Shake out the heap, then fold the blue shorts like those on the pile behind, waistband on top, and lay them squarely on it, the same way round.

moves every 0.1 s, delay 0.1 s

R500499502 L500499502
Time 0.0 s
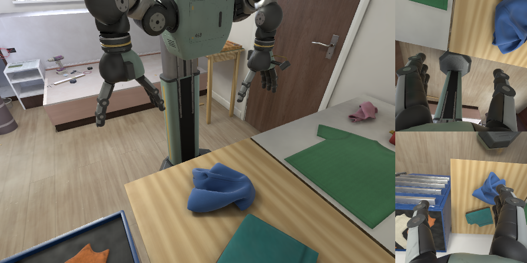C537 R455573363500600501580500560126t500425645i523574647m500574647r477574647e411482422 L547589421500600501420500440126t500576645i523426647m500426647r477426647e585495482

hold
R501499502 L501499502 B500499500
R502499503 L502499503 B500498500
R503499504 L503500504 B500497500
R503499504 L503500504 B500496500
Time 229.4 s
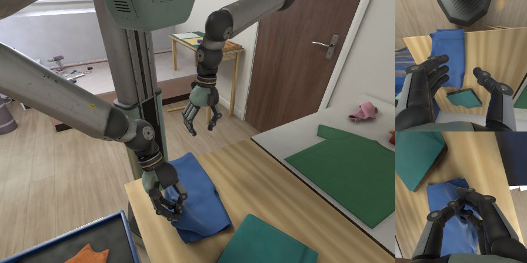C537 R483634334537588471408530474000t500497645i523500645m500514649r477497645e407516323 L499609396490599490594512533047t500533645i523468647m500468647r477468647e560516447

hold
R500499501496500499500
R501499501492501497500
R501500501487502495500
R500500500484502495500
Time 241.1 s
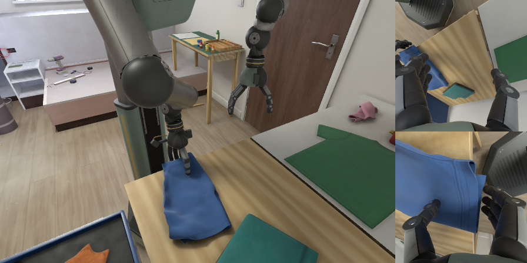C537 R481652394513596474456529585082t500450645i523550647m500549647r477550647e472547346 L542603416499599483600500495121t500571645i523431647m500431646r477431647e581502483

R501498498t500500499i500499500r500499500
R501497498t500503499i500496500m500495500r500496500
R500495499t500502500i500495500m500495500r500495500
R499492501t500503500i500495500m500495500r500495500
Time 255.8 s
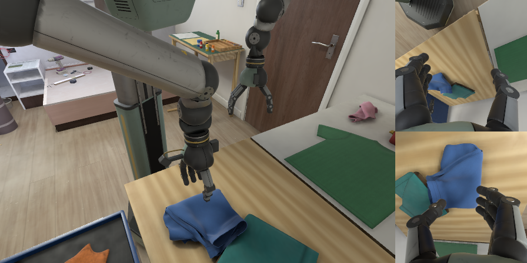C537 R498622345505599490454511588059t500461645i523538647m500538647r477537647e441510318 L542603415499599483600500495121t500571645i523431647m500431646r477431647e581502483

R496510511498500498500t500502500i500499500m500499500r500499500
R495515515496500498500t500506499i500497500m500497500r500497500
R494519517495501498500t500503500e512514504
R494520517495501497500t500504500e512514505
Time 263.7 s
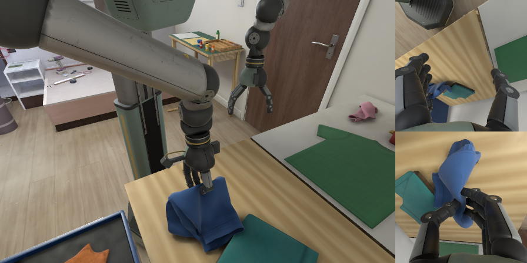C537 R499622344506599488455513588006t500490643i523507644m500514646r477508645e443510318 L542603415499599483600500495121t500571645i523431647m500431646r477431647e581502483

R508476489499497499500
R509477489499496500500
R509477488499496500500
R510477487499496500500
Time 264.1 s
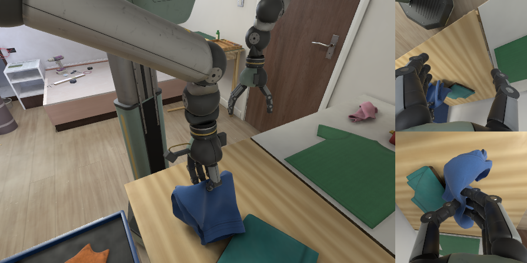C537 R503612339507599487451515586006t500490643i523507644m500514646r477508645e442504317 L542603415499599483600500495121t500571645i523431647m500431646r477431647e581502483

R511477487499496500500
R511478487498496499500
R510480487498496499500
R510482488499496500500
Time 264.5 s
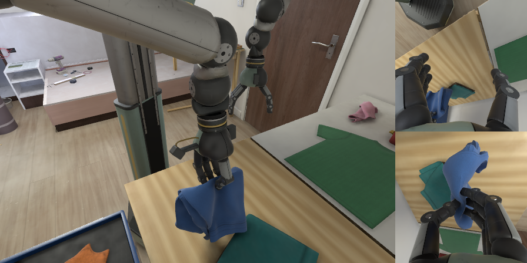C537 R508603332509599486446517582006t500490643i523507644m500514646r477508645e441500316 L542603415499599483600500495121t500571645i523431647m500431646r477431647e581502483

R508486490499497500500
R506490494
R503494497
hold
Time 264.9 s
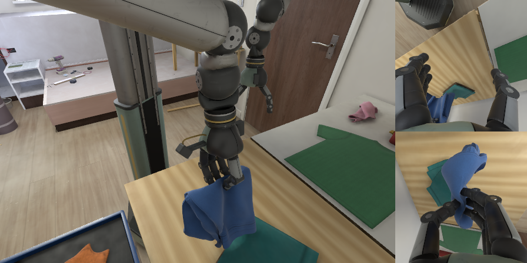C537 R511598328510598486443517580006t500491643i523507644m500514646r477508645e441497316 L542603415499599483600500495121t500571645i523431647m500431646r477431647e581502483

hold
hold
hold
hold
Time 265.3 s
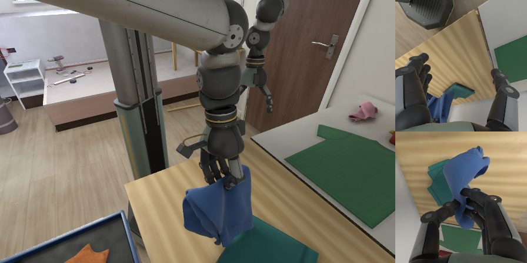C537 R511598328510598486443517580006t500491643i523507644m500514646r477508645e441497316 L542603415499599483600500495121t500571645i523431647m500431646r477431647e581502483

hold
hold
R500499502500499500500
hold
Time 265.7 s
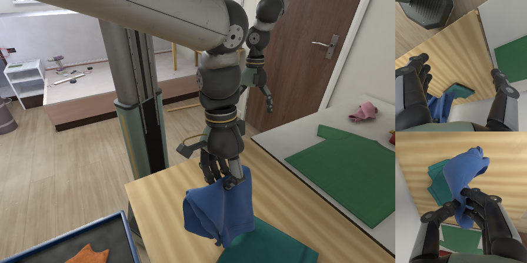C537 R511598328510598486443517580006t500491643i523507644m500514646r477508645e441497316 L542603415499599483600500495121t500571645i523431647m500431646r477431647e581502483

hold
hold
hold
hold
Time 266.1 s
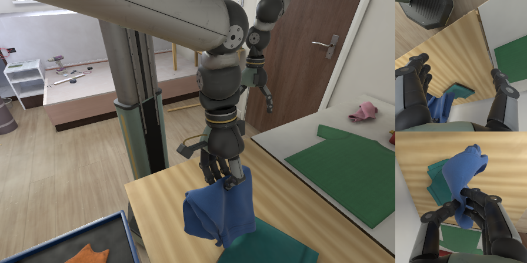C537 R511598328510599486442517580006t500491643i523507644m500514646r477508645e441497316 L542603415499599483600500495121t500571645i523431647m500431646r477431647e581502483

hold
hold
hold
hold
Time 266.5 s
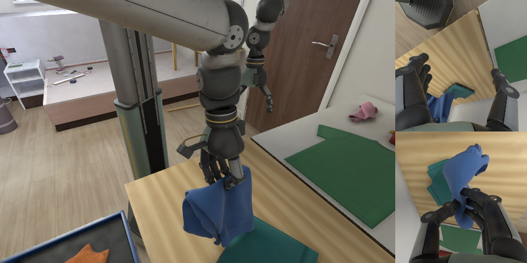C537 R511598328510599486442517580006t500491643i523507644m500514646r477508645e441497316 L542603415499599483600500495121t500571645i523431647m500431646r477431647e581502483

hold
hold
hold
hold
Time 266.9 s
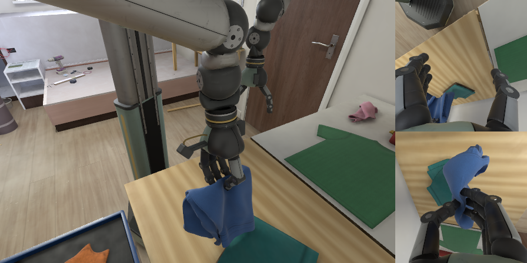C537 R511598328510599486442517580006t500491643i523507644m500514646r477508645e441497316 L542603415499599483600500495121t500571645i523431647m500431646r477431647e581502483

hold
hold
hold
hold
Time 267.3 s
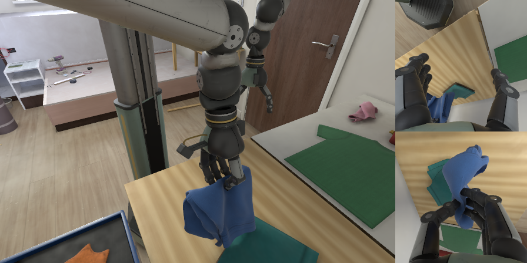C537 R511598328510599486442517580006t500491643i523507644m500514646r477508645e441497316 L542603415499599483600500495121t500571645i523431647m500431646r477431647e581502483

hold
hold
hold
hold
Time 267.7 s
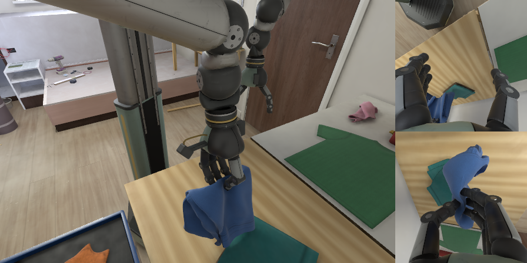C537 R511598328510599486442517580006t500491643i523507644m500514646r477508645e441497316 L542603415499599483600500495121t500571645i523431647m500431646r477431647e581502483

hold
hold
hold
hold
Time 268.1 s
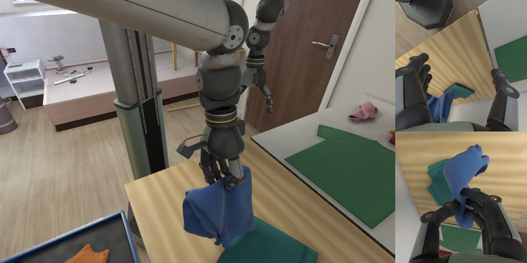C537 R511598328510599486442517580006t500491643i523507644m500514646r477508645e441497316 L542603415499599483600500495121t500571645i523431647m500431646r477431647e581502483

hold
R500498500502499502500
R501498499505498504500
R503497499509497507500
R504497499511496510500e525494503
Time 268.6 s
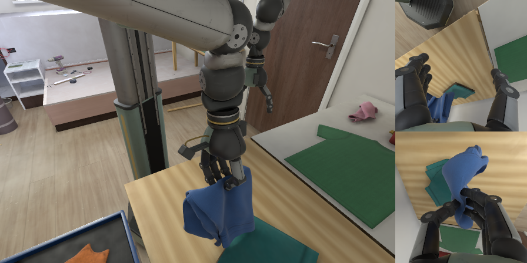C537 R512598328507599490441513580006t500491643i523507644m500514646r477508645e442497316 L542603415499599483600500495121t500571645i523431647m500431646r477431647e581502483

R505496499512496511500e531492504
R505496498512495511500m500488496e534491506
R504497498512495510500e537490509 Le500500499
R504496498512496511500i500496499e541492511
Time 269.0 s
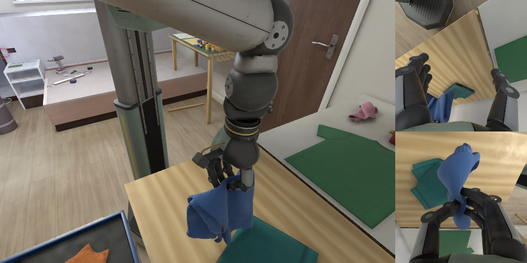C537 R513597327491599507436489576006t500491643i523507644m500515647r477508645e453494318 L542603415499599483600500495121t500571645i523431647m500431646r477431647e581502483

R503497498511496511500r500495498e543498515
R504497499511495510500e546500519
R504498499512495511500t500512494i500496498r500494498e552504526
R503498499512496511500e558509534
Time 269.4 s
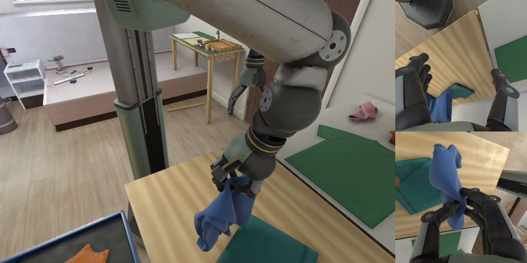C537 R515596325475594523434465567005t500491643i523506645m500515647r477507645e470491324 L542603416499599483600500495121t500571645i523431647m500431646r477431647e581502483

R503498499509497509500
R504495500506497505500 L500497501499500500500
R501498502
hold
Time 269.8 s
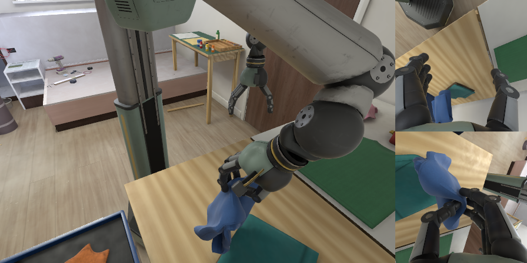C537 R516596324461585535437448557005t500492642i523506644m500515647r477507645e489496337 L542603415499599483600500495121t500571645i523431647m500431646r477431647e582502483

hold
hold
hold
hold
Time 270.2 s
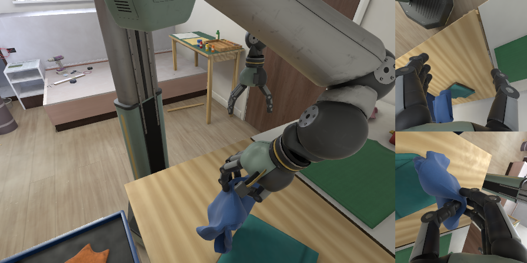C537 R517595324461585535437448557005t500492642i523506644m500515647r477507645e491496338 L542603416499598483600500495121t500571645i523431647m500431646r477431647e582502484

R498499503
R497499504
hold
hold
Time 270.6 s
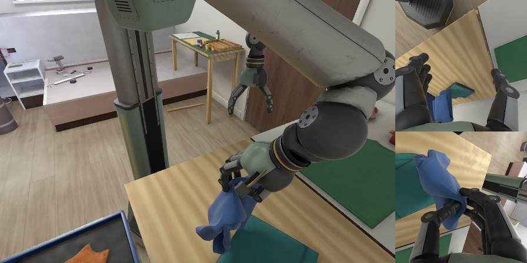C537 R517596325461585535437448557005t500492642i523506644m500515647r477507645e490496338 L542603416499598483600500495121t500571645i523431647m500431646r477431647e582502484

R498498502
hold
hold
hold
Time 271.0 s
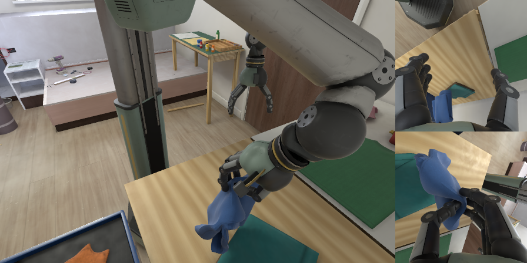C537 R516595325461585535437448557005t500492642i523506644m500515647r477507645e490496337 L542603416499598483600500495121t500571645i523431647m500431646r477431647e582502484

hold
hold
hold
hold
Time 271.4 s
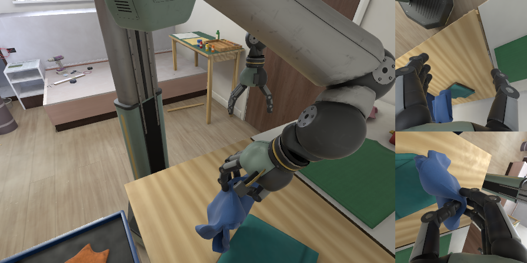C537 R516595325461585535437448557005t500492642i523506644m500515647r477507645e490496337 L542603416499598483600500495121t500571645i523431647m500431646r477431647e582502484

hold
hold
hold
hold
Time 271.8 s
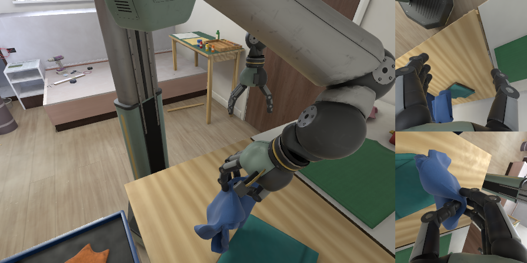C537 R516595325461585535437448557005t500492642i523506644m500515647r477507645e490496337 L542603416499598483600500495121t500571645i523431647m500431646r477431647e582502484

hold
hold
hold
hold
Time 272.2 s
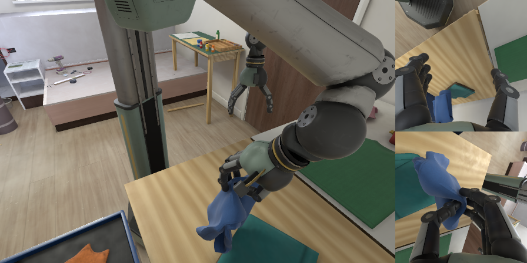C537 R516595325461585535437448557005t500492642i523506644m500515647r477507645e490496337 L542603416499598483600500495121t500571645i523431647m500431646r477431647e582502484

hold
hold
hold
hold
